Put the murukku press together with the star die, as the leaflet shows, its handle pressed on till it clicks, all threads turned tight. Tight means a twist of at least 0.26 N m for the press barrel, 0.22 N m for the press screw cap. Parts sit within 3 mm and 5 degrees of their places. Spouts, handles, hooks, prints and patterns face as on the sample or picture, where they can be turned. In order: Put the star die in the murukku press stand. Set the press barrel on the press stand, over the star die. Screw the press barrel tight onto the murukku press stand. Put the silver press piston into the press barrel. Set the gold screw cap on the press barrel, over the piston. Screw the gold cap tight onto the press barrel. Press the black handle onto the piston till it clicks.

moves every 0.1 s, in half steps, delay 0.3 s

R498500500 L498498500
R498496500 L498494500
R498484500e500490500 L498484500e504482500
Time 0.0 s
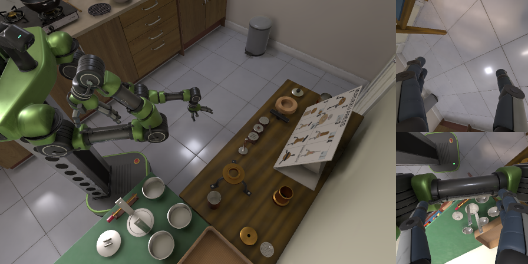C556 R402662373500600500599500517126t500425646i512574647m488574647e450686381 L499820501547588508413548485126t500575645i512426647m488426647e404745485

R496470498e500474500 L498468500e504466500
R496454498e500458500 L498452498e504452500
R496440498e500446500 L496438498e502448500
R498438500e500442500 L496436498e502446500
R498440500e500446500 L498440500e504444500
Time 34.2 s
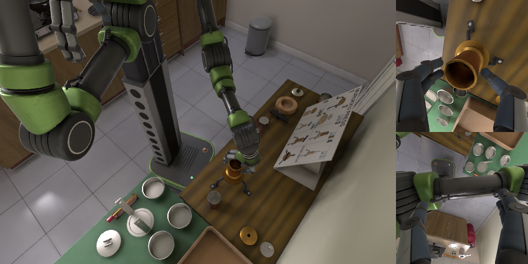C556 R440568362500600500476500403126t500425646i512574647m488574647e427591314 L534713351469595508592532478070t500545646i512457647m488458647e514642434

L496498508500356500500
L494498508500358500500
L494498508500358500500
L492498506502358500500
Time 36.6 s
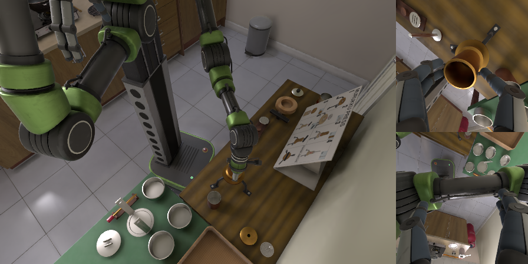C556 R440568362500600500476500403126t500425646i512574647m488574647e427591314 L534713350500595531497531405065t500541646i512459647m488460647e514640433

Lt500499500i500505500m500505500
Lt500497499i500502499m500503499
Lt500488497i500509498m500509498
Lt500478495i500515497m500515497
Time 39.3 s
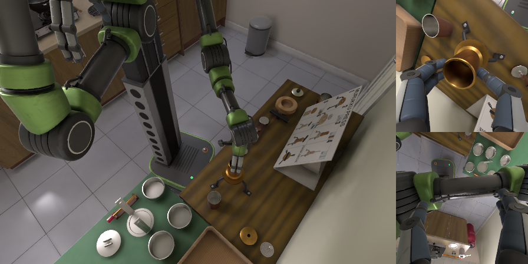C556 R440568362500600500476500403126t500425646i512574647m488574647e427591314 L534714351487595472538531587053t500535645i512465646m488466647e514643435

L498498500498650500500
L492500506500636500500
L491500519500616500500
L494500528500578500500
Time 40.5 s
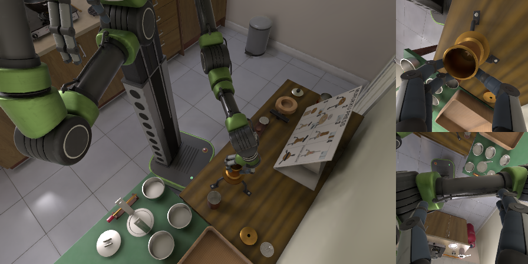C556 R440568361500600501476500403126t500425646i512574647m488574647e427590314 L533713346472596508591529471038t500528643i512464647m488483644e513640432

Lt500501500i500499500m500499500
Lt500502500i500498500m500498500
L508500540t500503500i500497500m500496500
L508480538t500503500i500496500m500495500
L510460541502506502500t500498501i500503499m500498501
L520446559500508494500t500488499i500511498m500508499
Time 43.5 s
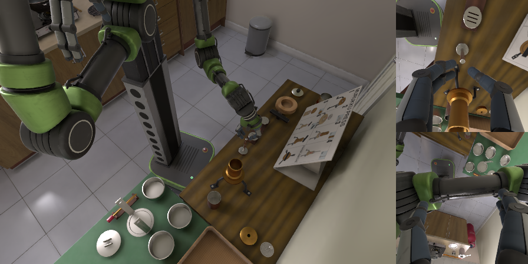C556 R440568362500600500476500403126t500425646i512574647m488574647e427591314 L551717388500600500590500455021t500519645i512481647m488481646e506672477

L500502504
hold
hold
hold
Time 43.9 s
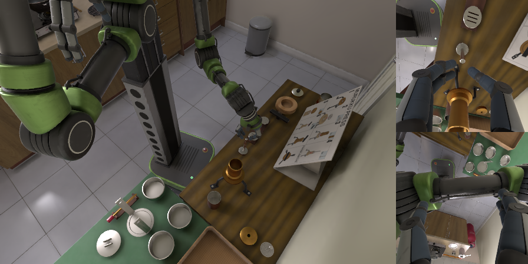C556 R440568362500600500476500403126t500425646i512574647m488574647e427591314 L551717388500600500590500455021t500519645i512481647m488481646e506672477

L500498502
hold
hold
L500524502
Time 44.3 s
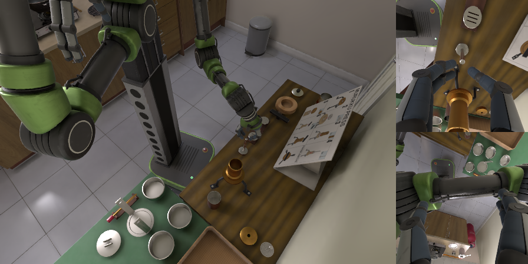C556 R440568362500600500476500403126t500425646i512574647m488574647e427591314 L551717388500600500590500456021t500519645i512481647m488481646e506672477

L498550502
L498560504
L498552504t500497501i500505500m500503501
L498532504t500496501m500504501
Lt500496500i500506500m500505500
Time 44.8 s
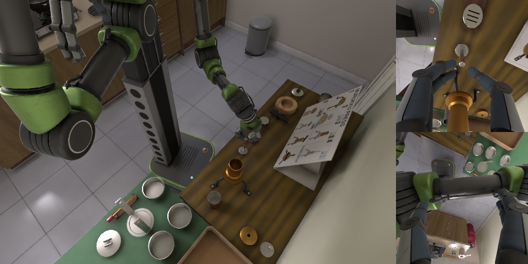C556 R440568362500600500476500403126t500425646i512574647m488574647e427591314 L551724388500600500590500456021t500519645i512481647m488481646e506672477

Lt500494500i500506500m500506500
Lt500494500i500506500m500506500
L500498502t500495500i500506500m500506500
Lt500499500i500501500m500506500
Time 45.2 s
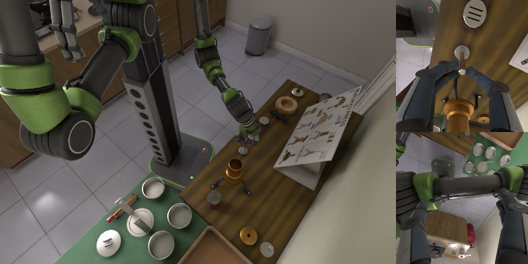C556 R440568362500600500476500403126t500425646i512574647m488574647e427591314 L551728388500600500590500456011t500515646i512487647m488486647e506673478

Lt500500499m500506499
Lt500494498i500506498m500503499
Lt500490496i500510496m500504497
Lt500487494i500512495m500506496
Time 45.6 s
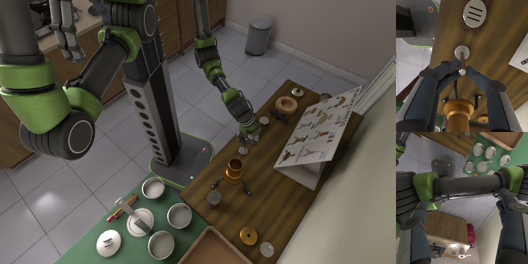C556 R440568362500600500476500403126t500425646i512574647m488574647e427591314 L551728388500600500590500456005t500513646i512489648m488493647e506673478

Lt500488495i500512495
Li500513495
L498498502t500490496
L498498500i500514494
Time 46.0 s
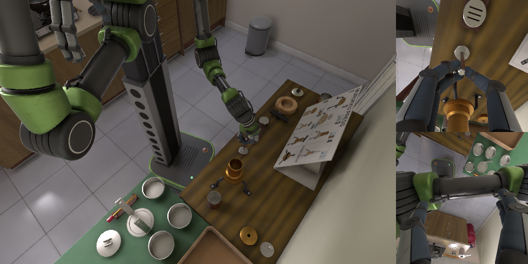C556 R440568362500600500476500403126t500425646i512574647m488574647e427591314 L551728388500600500590500456000t500509645i512489648m488498643e506673478

hold
hold
hold
L496474500500502500500
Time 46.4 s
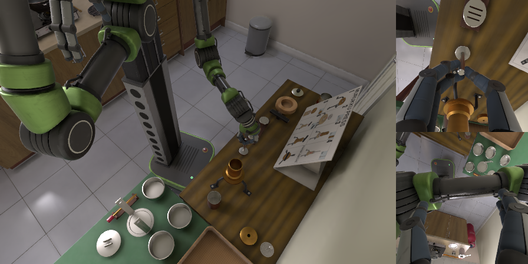C556 R440568362500600500476500403126t500425646i512574647m488574647e427591314 L551728388500600500590500456000t500509645i512489648m488499643e506672478

L494450496500506500500
L489418485498514500500
L484400473498520500500
L480388463500522500500
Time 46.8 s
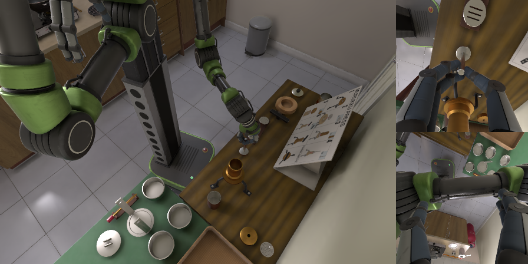C556 R440568362500600500476500403126t500425646i512574647m488574647e427591314 L551725388500600500589500454000t500509645i512489648m488499643e506672477

L477386457500524500500
L475388455500524500500
L473390452500526500500
L471392448500528500500
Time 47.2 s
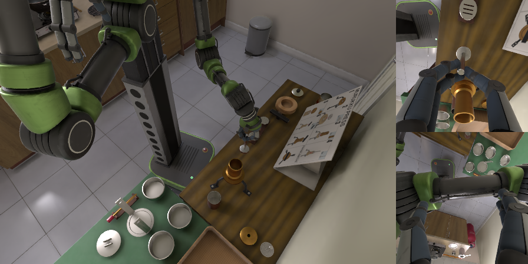C556 R440568362500600500476500403126t500425646i512574647m488574647e427591314 L547705381500600500582500442000t500509645i512489648m488499643e507670472

L469396444500528500500
L466402438500530500500
L462412428500532500500
L457436418500536500500
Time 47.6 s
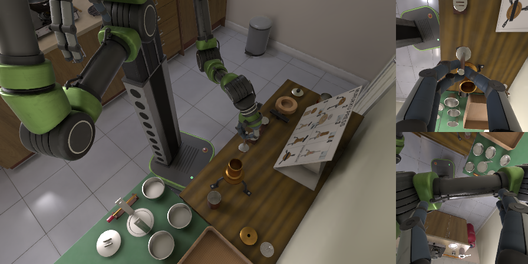C556 R440568362500600500476500403126t500425646i512574647m488574647e427591314 L543689372500600500573500431000t500509645i512489648m488499643e508666462

L455462411500538502500
L457492418498534502500
L466508436498528500500
L480512463498518500500
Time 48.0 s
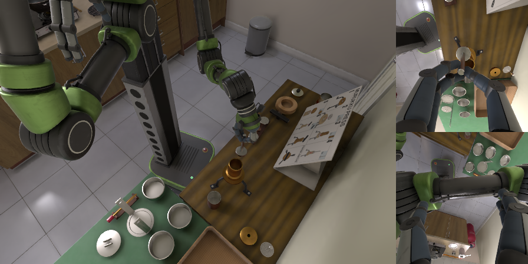C556 R440568362500600500476500403126t500425646i512574647m488574647e427591314 L536677358500600501557500418000t500509645i512489648m488499643e509658450

hold
L498500498
Lt500491497i500515494
hold
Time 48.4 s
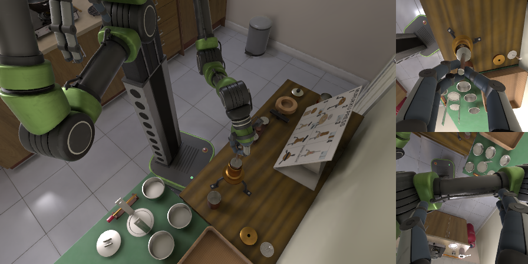C556 R440568362500600500476500403126t500425646i512574647m488574647e427591314 L532679349500600500546500411000t500509645i512489648m488499643e508654445

hold
L499508512
L499518518
L499528518
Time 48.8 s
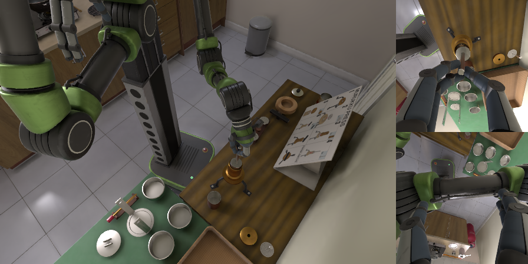C556 R440568362500600500476500403126t500425646i512574647m488574647e427591314 L532679349500600500546500411000t500509645i512489648m488499643e508654445

L501534512
L500552504
L500570496
L498580494
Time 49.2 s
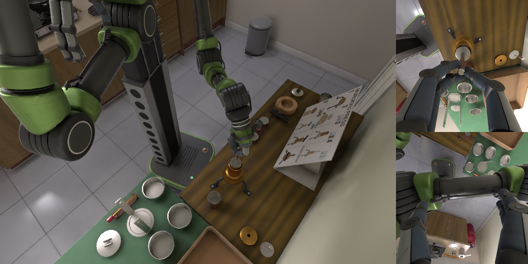C556 R440568362500600500476500403126t500425646i512574647m488574647e427591314 L532684351500600500546500411000t500509645i512489648m488499643e508656448

L498580494
L498564496
L500546500
L500524502
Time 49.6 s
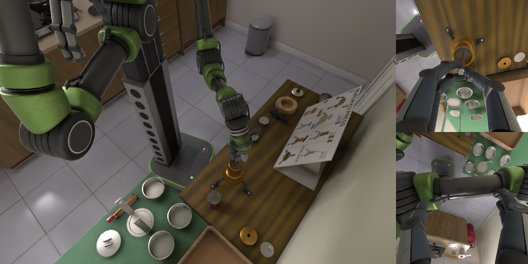C556 R440568362500600500476500403126t500425646i512574647m488574647e427591314 L532696350500600500546501411000t500509645i512489648m488499643e507658449

Li500516493
hold
hold
hold
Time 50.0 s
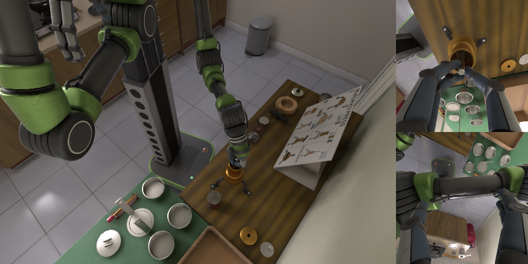C556 R440568362500600500476500403126t500425646i512574647m488574647e427591314 L532703350500600500546500411000t500509645i512489648m488499643e507658450

R502502502500502498500t500504500i500496500m500496500 Lt500494497i500512495m500501500
R514522493503510486500t500512500i500488500m500488500 Lt500498499i500504498
R531546480506520470500 Lt500501500i500499500m500499500
R550576463511532451500t500511499i500490499m500490499 Lt500502500i500498500m500497500
R563598450513540441500t500511499i500489499m500489499 L496494502t500503500i500497500m500496500
R573612444514546437500t500511500i500489500m500489500 L496476502t500504500i500496500m500495501
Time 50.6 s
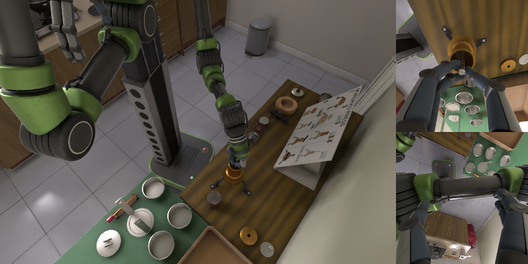C556 R443571361507600502471504404111t500435646i512563647m488563647e425596316 L533703350500600500546500411000t500511646i512488648m488499643e507658450

R579618441514550437500t500501500i500499500m500499500 L500454504498496502500m500494501
R583620443515550441500t500511501i500492501m500492501 L509438512491482513500t500510500i500491499m500485502
R583622443515550445500t500504500i500496500m500496500 L517436521482460529500t500517500i500484499m500477502
R583622445517550449500t500504500 L528452536471434548500t500524500i500478499m500472502
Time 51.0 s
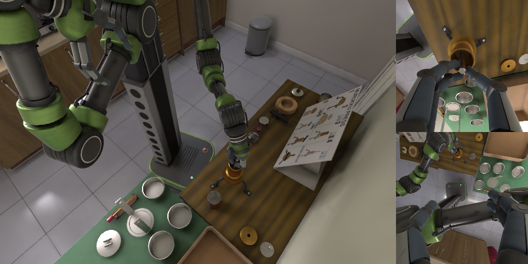C556 R453586352537593504455522413090t500446645i512553646m488553646e421628328 L532701349500600500546500411008t500514646i512485648m488495644e507658450

R581622445517550453500t500505500i500496500m500496500 L537474548464414562500t500526499i500474499m500470501
R579624445519548457500t500518498i500486499m500486499 L545494557458402573500t500527499i500473499m500470500
R579624443520548459500t500505500i500496500m500496500 L548502563454398577500t500527500i500472500m500471500
R579626443522550461500t500495500i500503500m500503500 L550510569453396577500t500526500i500473500m500474500
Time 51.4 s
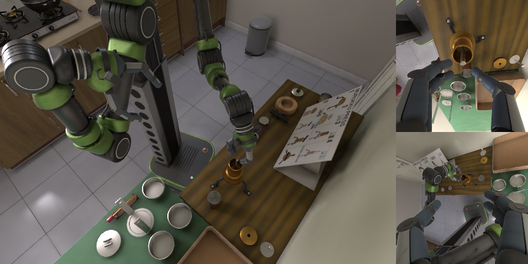C556 R470609340568574497443550435080t500452646i512548647m488548647e431659354 L536691354479596481573502431058t500538646i512463647m488465647e511662456

R579626443522550463500 L552514573453396577500t500516500m500484500
R577628445522550467500 L553520575453396577500t500510499i500491499m500490499
R577630445522550469500 L555524577453396577500
R577632445524552471500 L555528579453396577500
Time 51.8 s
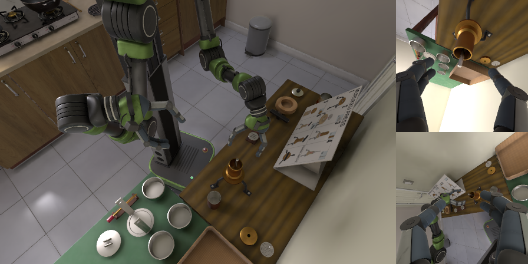C556 R483627331580559487442568456072t500456646i512545647m488545647e445675386 L543692362465575445593525474118t500568646i512432647m488434647e511671476

R579632447524552472500t500499500 L557530581453398577500
R577632447525552476500 L557532583451398577500m500499500
R577632449527554480500 L557534583451398577500
R577634449529554482500 L559538583451396579500
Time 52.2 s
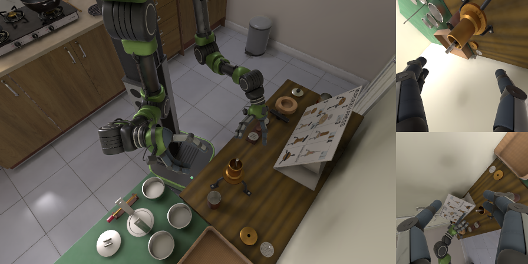C556 R497649321584546471448584483078t500452646i512547647m488547647e452677413 L553695374484541410575564516126t500574645i512428647m488428647e502677496

R577634451531556486500 L559538583449398579500
R577634453533556490500 L561542583449398577500
R575632453536556496500 L559542581449398577500
R570624458536552502500 L557542575452404573500
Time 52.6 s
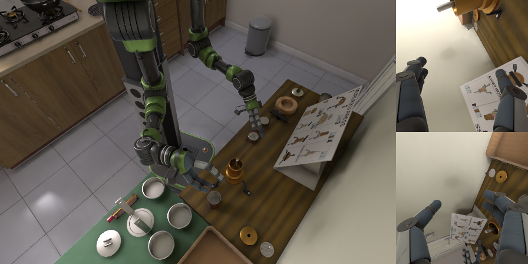C556 R510671312577543453458590512078t500452646i512547647m488547647e447675425 L564701388528516405524594523126t500574645i512427647m488427646e494677509

R566612458536550506500 L552538569454410567500
R558594464535542508500 L546534559459422557500
R547576475531530510500 L535528548467438546500
R535562484527520512500 L528522538474450538500
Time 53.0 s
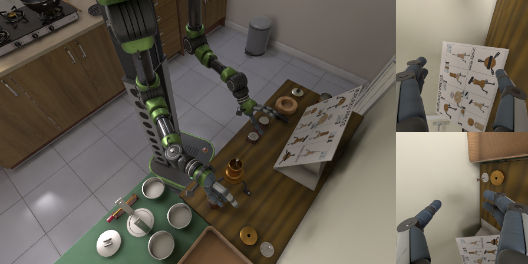C556 R522693303562552441468585541078t500452646i512547647m488547647e443676419 L575708402572514432474596493126t500574645i512427647m488427646e492677512

R529556490527516514500 L524518535478456533500
R527552490527514514500 L524516533480458531500
R533562484533516518500 L530522538474448538500
R546584471544520525500 L543532552463428550500
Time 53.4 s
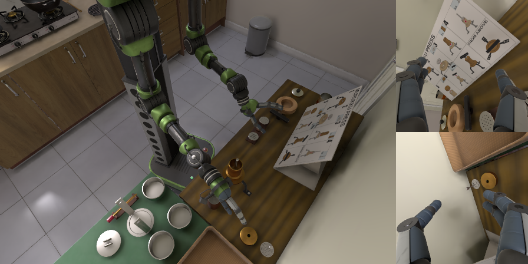C556 R530706298547565441473575561078t500452646i512547647m488547647e447677410 L582713410587525458458582462126t500574645i512427647m488427647e492677511

R556604465556520537500 L554540563454410563500
R560614462567516544500 L560546567448400569500
R552606467569508544500 L560548567448396571500
R540590474562502538500 L558550567446394571500
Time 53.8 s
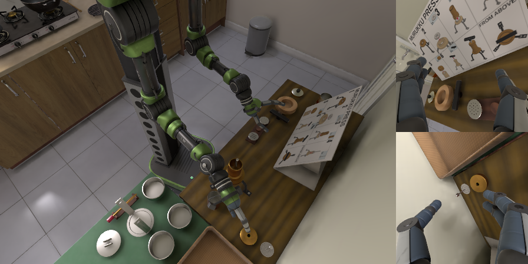C556 R536719295533582453472556578079t500452646i512547647m488547647e458677397 L588718418589542482457562434126t500574645i512427647m488427647e495677507

R527568482550500531500 L554550565446394569500
R515546491537500522500 L550550565446392567500
R506526498523500513500 L546550561448394567500
L544550558448396565500
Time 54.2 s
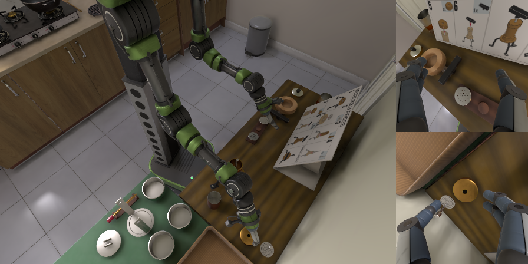C556 R544738289508599486468516593079t500452646i512547647m488547647e479668374 L599727430564576513491524403126t500574645i512427647m488427647e503677499

L537544548453406557500
L528534536461422546500
R498498502500500500500 L517522523474446532500
hold
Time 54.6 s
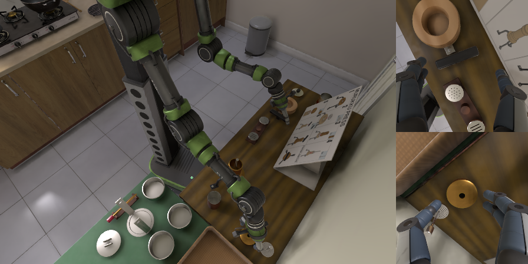C556 R546743289500600500467500594079t500452646i512547647m488547647e484663368 L606737440520597512547501412126t500574645i512427647m488427647e514675495

L500504506
hold
L498498502500500500500
hold
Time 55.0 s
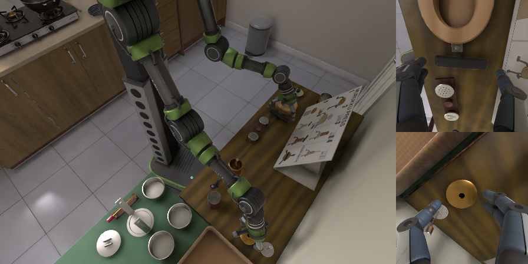C556 R546744289500600500467500594079t500452646i512547647m488547647e484663367 L609741443500600500571500430126t500574645i512427647m488427647e519674494

hold
hold
R500496500
R502496500
hold
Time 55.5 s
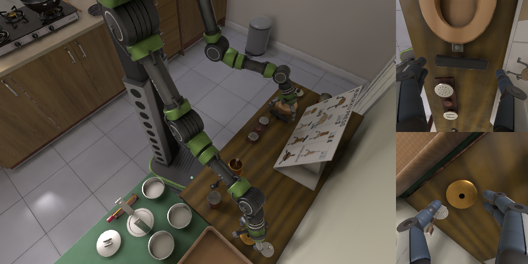C556 R546744289500600500467500594079t500452646i512547647m488547647e484663367 L608741443500600500571500430126t500574645i512427647m488427647e519674494

hold
hold
R496516502
R496534502
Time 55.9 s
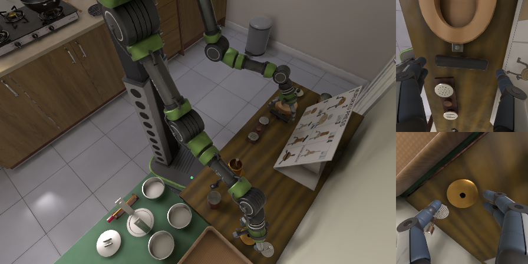C556 R546743288500600500467500594079t500452646i512547647m488547647e485662367 L608741443500600500571500430126t500574645i512427647m488427647e519674494

R496544502500498502500
R498540502t500504500i500496500m500496500
R498524502i500495500m500495500
R498512502t500505500i500495500m500495500
Rt500505500i500495500m500495500
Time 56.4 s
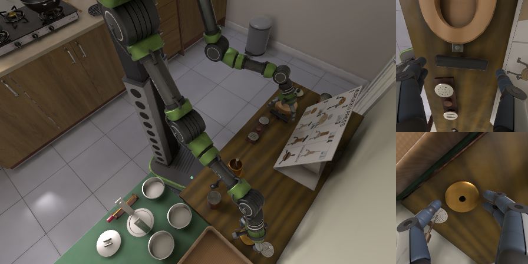C556 R546750288499600500466500594077t500452646i512547647m488547647e487660364 L608741443500600500571500430126t500574645i512427647m488427647e519674494

Rt500505500i500495500m500495500
R498496502t500505500i500500499m500495500
Rt500500499i500501500m500495500
Rt500506499i500495499
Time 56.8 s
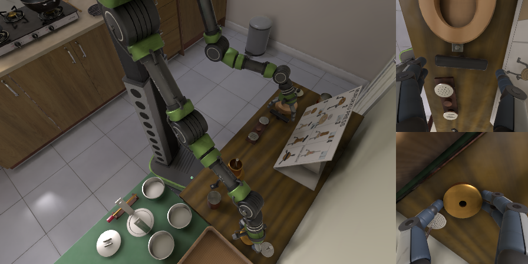C556 R546752288499600500466500594067t500458646i512542647m488541647e488659364 L608741443500600500571500430126t500574645i512427647m488427647e519674494

Rt500512498i500490499m500491499
Rt500518497i500486499m500488498
Rm500487498
Rt500518497i500486499m500486498
hold
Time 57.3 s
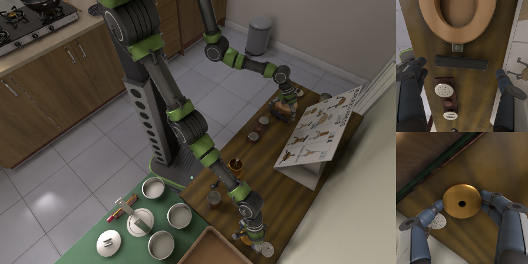C556 R546752288499600500466500594063t500460645i512540646m488539647e488659364 L609741443500600500571500430126t500574645i512427647m488427647e519674494

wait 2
R496474506
R495450512
R494416530500496500500
R489392553500490500500
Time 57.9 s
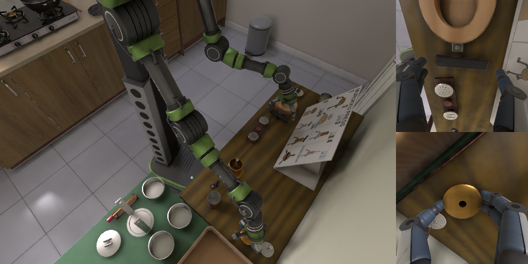C556 R546752288499600500466499594062t500461645i512540647m488539647e487660364 L608741443500600500571500430126t500574645i512427647m488427647e519674494

R484372575500486500500
R481364589500484500500
R478362597500482500500
R478364601500480500500
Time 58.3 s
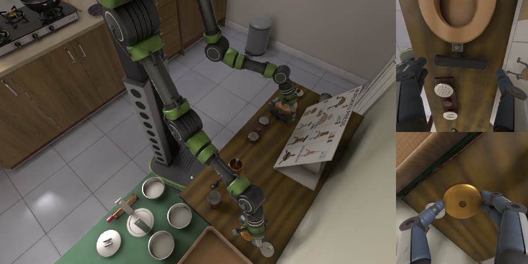C556 R545738293500600500463500593062t500461645i512540647m488539647e479668375 L608741443500600500571500430126t500574645i512427647m488427647e519674494

R476368608502478500500
R477372612502478500500
R475380620502478502500
R475390626502476502500
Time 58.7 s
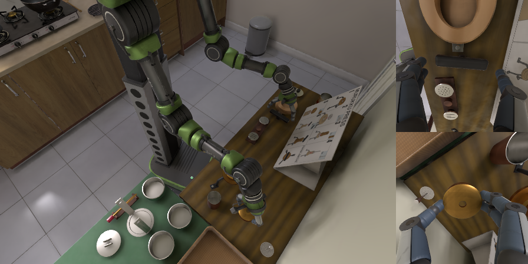C556 R541715309500600499454501589062t500461645i512540647m488539647e471673386 L608741443500600500571500430126t500574645i512427647m488427647e519674494

R474412636502476502500
R474438638502474500500
R479476621502478500500
R484504593502482500500
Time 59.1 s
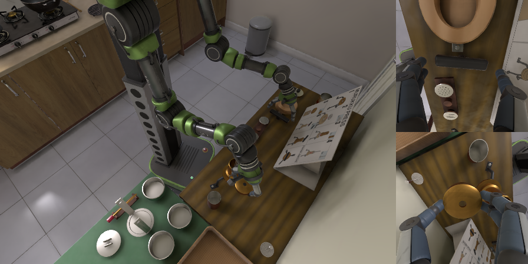C556 R537693332500600499441501580062t500461645i512540647m488539647e465676394 L609741443500600500571500430126t500574645i512427647m488427647e519674494

R491514555502488502500
R495510524
hold
R498502502
